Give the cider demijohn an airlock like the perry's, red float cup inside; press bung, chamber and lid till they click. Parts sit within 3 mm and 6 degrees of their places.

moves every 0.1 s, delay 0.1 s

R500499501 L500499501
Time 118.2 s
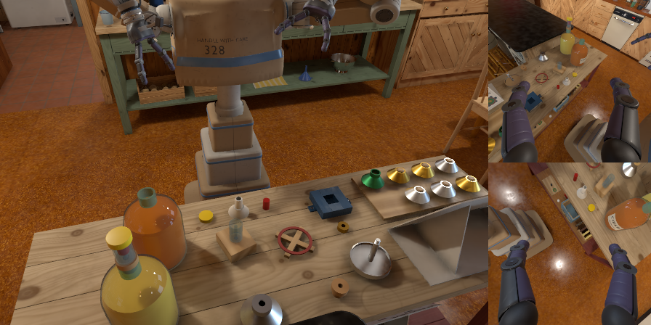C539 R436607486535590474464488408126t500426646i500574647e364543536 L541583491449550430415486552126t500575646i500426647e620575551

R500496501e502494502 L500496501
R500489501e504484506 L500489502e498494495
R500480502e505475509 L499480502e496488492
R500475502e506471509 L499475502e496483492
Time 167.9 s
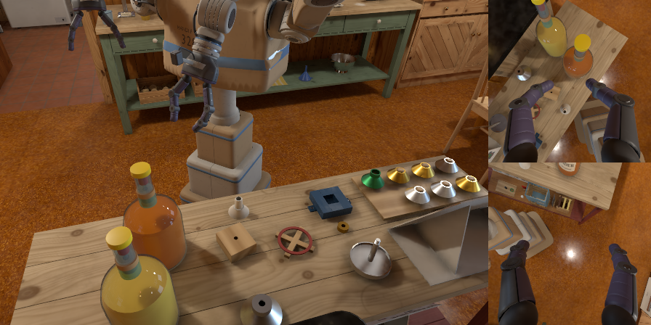C539 R388593506511590458413488452126t500426646i500574647e370524592 L467602410468586460421500562052t500535646i500466647e542536443

hold
L501498501
hold
hold
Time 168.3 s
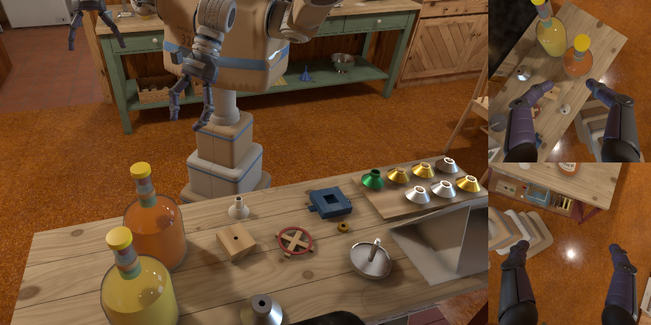C539 R388593506511590458413488452126t500426646i500574647e370524592 L467601410468586460421500562052t500535646i500466647e542536443

hold
hold
hold
hold
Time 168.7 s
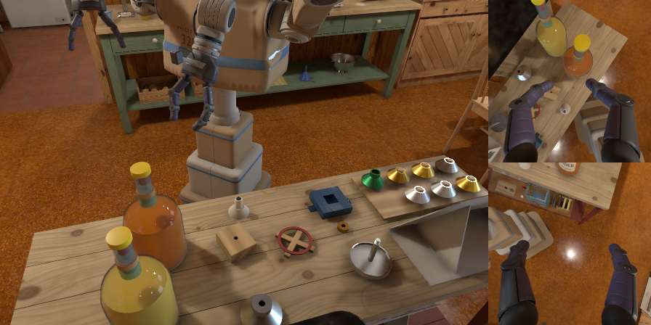C539 R388593506511590458413488452126t500426646i500574647e370524592 L467601410468586460421500562052t500535646i500466647e542536443

hold
hold
hold
hold
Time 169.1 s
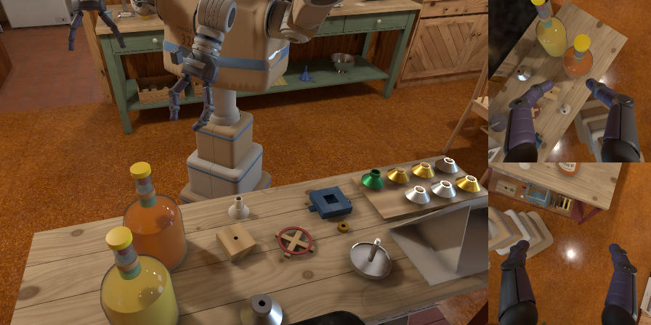C539 R388593506511590458413488452126t500426646i500574647e370524592 L467601410468586460421500562052t500535646i500466647e542536443

done
